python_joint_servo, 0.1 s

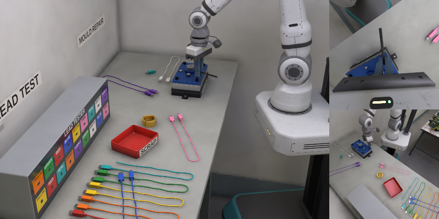R joints 23 6 131 0 44 -158, 388 -142 103, -1 0 -100, 71 71 -1, 5. Torso joints 427. Camera 700 1520 881, -9 -87 -49, -99 11 -1
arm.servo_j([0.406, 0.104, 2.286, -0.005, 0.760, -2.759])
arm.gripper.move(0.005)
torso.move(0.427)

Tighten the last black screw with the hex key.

arm.servo_j([0.406, 0.105, 2.287, -0.005, 0.759, -2.759])
arm.gripper.move(0.000)
